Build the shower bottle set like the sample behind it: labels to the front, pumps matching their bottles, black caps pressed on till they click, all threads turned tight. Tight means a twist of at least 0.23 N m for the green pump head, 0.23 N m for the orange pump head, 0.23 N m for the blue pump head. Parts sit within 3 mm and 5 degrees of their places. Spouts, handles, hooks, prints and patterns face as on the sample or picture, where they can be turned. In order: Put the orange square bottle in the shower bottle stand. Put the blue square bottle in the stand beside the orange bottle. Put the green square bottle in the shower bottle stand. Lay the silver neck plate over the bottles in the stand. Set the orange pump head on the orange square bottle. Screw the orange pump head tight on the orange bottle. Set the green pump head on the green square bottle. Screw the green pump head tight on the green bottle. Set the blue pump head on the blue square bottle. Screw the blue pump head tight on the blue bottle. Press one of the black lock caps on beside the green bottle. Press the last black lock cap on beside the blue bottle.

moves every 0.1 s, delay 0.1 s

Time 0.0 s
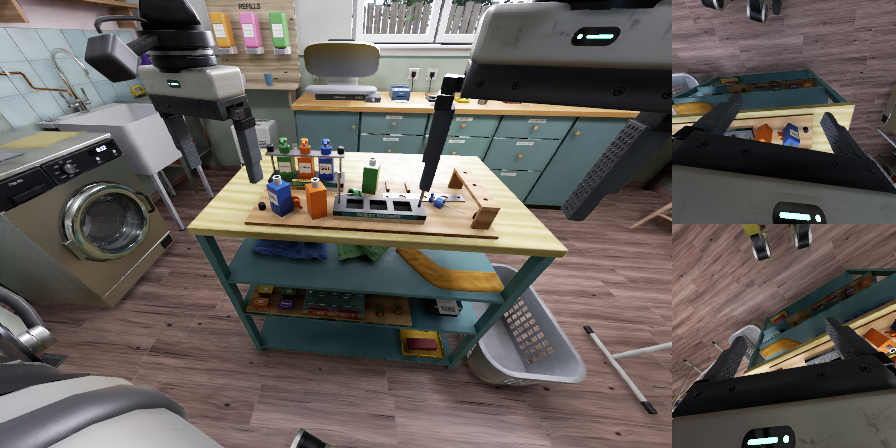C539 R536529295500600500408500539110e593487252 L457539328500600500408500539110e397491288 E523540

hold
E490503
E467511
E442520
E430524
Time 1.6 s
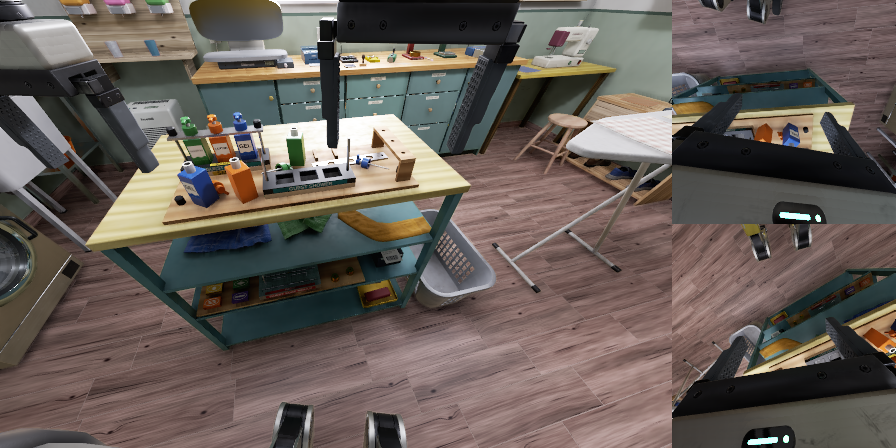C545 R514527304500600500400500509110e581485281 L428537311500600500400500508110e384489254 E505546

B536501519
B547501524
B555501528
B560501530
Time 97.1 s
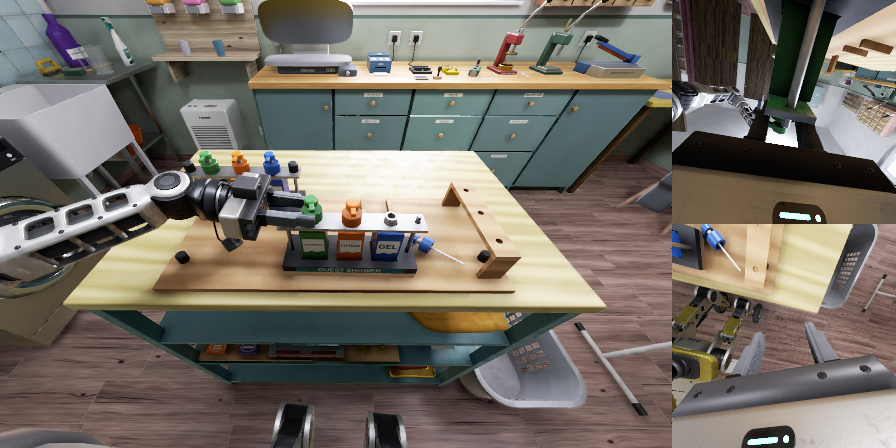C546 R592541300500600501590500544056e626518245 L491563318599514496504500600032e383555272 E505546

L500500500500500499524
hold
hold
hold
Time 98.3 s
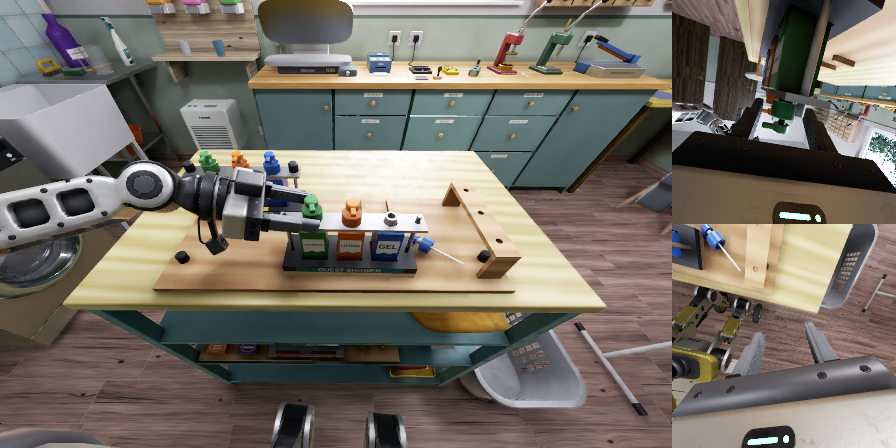C546 R592541300500600500590500544056e626518245 L491563318591536518481500598056e379541272 E505546

L499500502495486513500
L499500502495486513500
L499500501492482516500
L499500501489477519500
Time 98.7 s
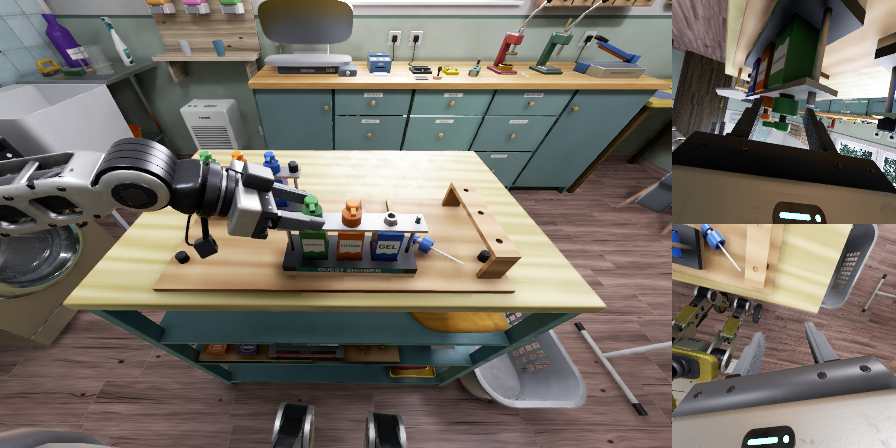C546 R592541300500600500590500544056e626518245 L491563319577555533461500592056e380535276 E505546

L499500502486475520500
L498500502484474520500
L498501500482474519500
L498503499480475517500
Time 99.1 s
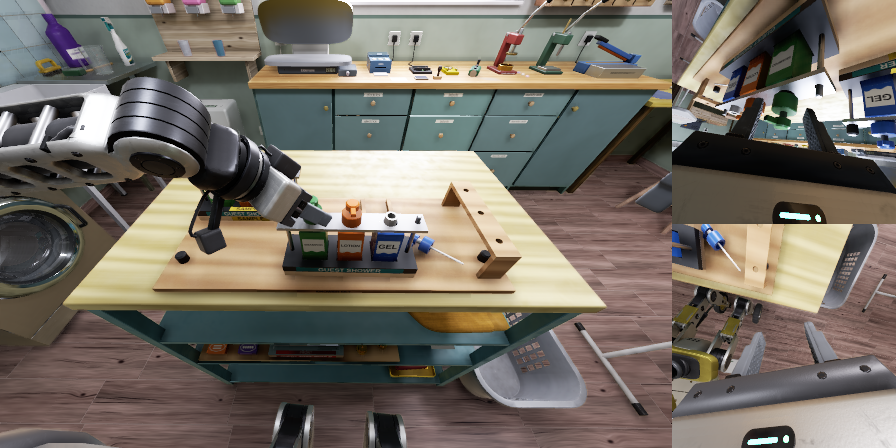C546 R592541300500600501590500544056e626518245 L490562319539583540428500569056e400526297 E505546

L498503499479475514500
L498503499478475512500
L498503498477475510500
L499503498477475508500
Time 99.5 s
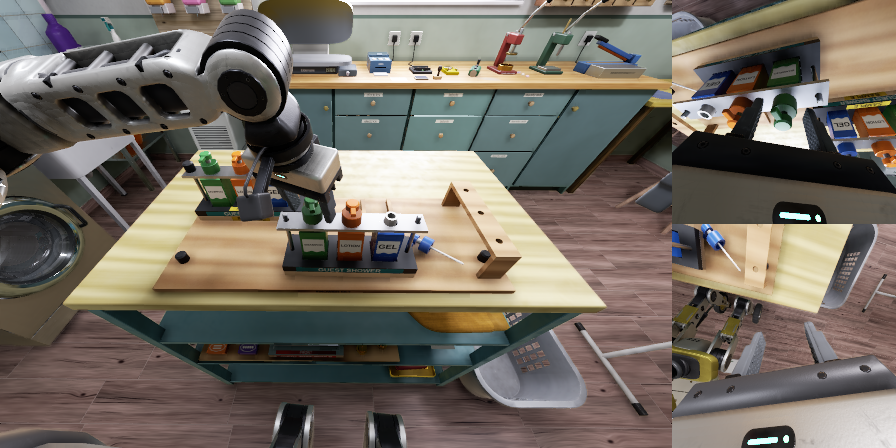C546 R592541300500600501590500544056e626518245 L490564319508598519407501536056e415521306 E505546

L499502499483474504500
L500501500493473501500
L500500500499477500500
L500500500500484500500
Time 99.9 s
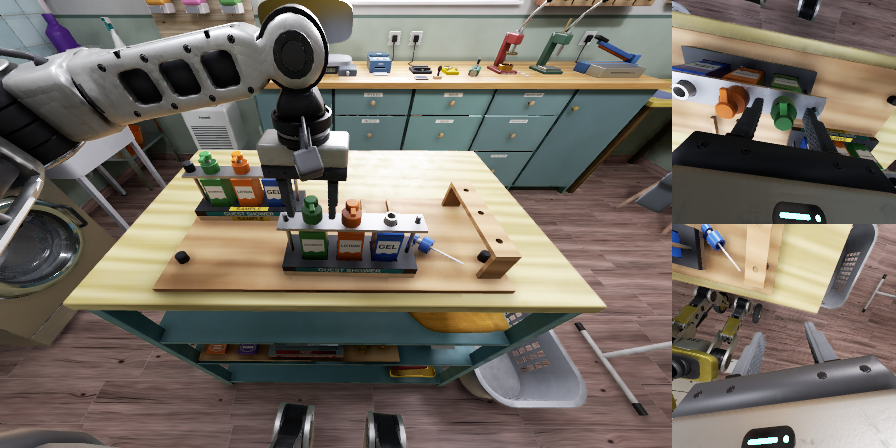C546 R592541300500600501590500544056e626518245 L489564318500600500400500498056e419521307 E505546

L500500500500492500500
L500500500500497500500
hold
hold
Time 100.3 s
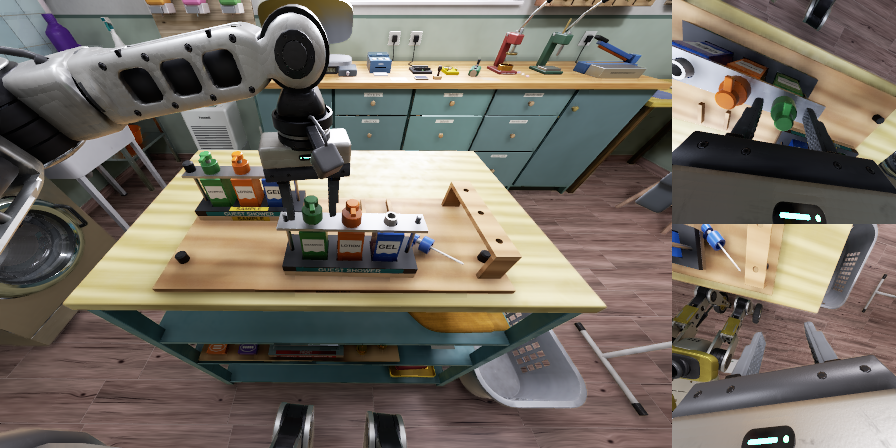C546 R592541300500600501590500544056e626518245 L489564318500600500401500486056e419521307 E505546

L500500500500500499472
hold
hold
hold
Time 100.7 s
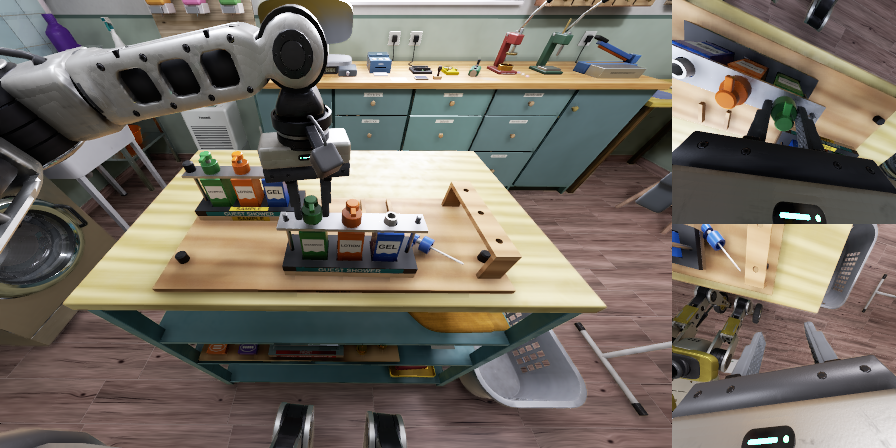C546 R592541300500600501590500544056e626518245 L489564318500600500401500486033e419521307 E505546

hold
L500500500500500500495
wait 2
L500500500500510500490
L500500500500521500500
L500500500500534500500e500500500
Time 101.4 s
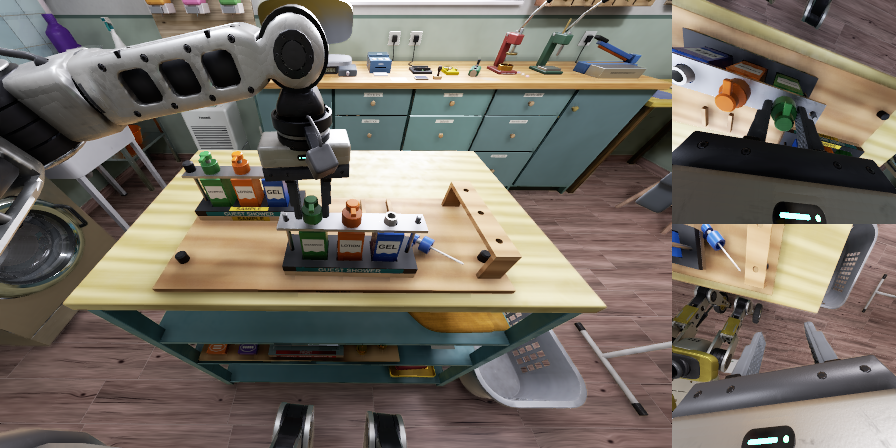C546 R592541300500600501590500544056e626518245 L489564318500600500400500501033e419522307 E505546

L500500500501545500500
L500500500500549500500
L500500500500550500500
L500500500500550500500
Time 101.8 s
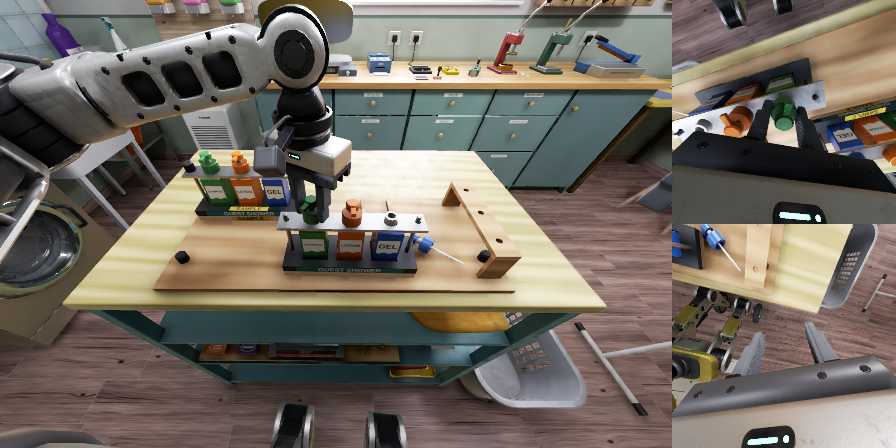C546 R592541300500600500590500544056e626518245 L489564318500600500419500559033e419522307 E505546

L500500500500550500500e499501500
L500500500500550500500
L500500500500550500500
L500500500500550500500
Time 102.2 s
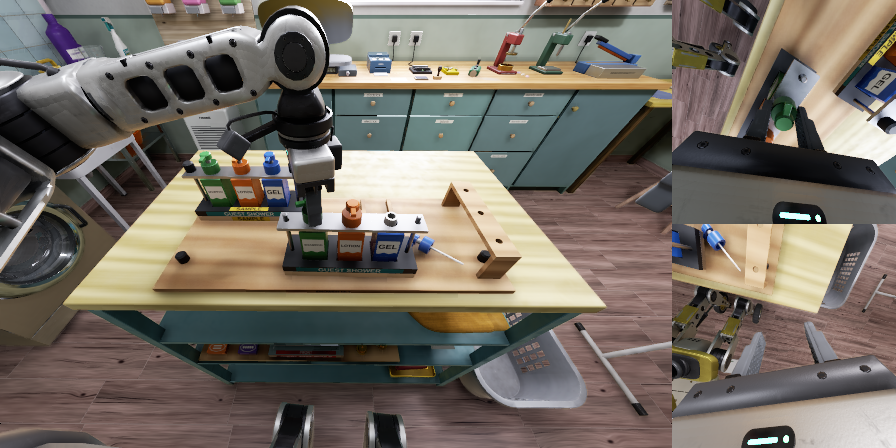C546 R592541300500600501590500544056e626518245 L489564318500600500491500600033e420524308 E505546

L500500500500550500500e499494499
L500500500500551500500e497489498
L500500500500550500500
L500500500500550500500
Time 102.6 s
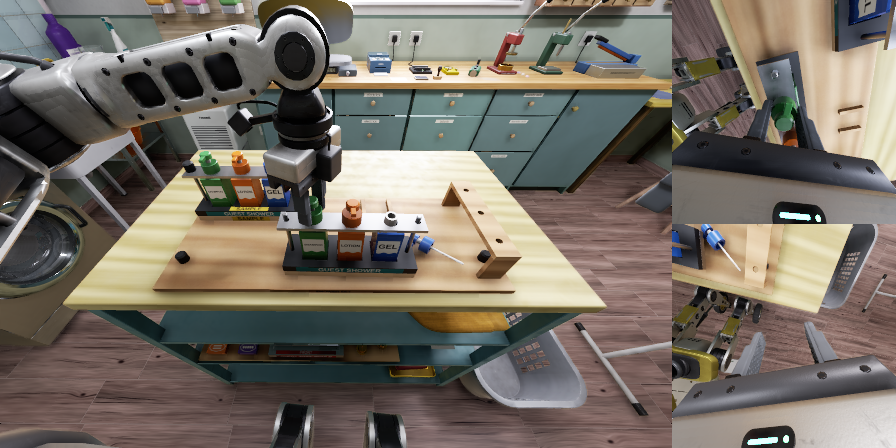C546 R592541300500600500590500544056e626518245 L489564318500600500562500579033e419522307 E505546

L500500500500550500500
L500500500500550500500
L500499500499550500500
L500499500499551500500e500499500
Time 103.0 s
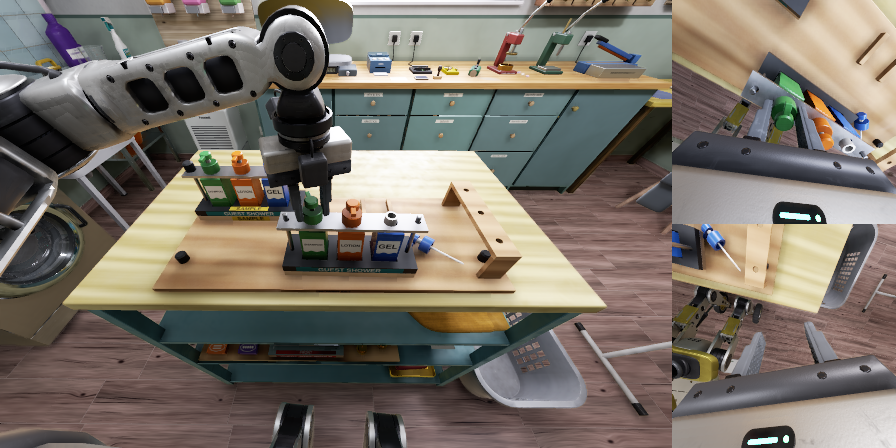C546 R592541300500600501590500544056e626518245 L489564318500600500597500524033e420524308 E505546

L500499500500551500500e497488498
L500500500500550500500
L500499500500547500500
L500499500500534500500
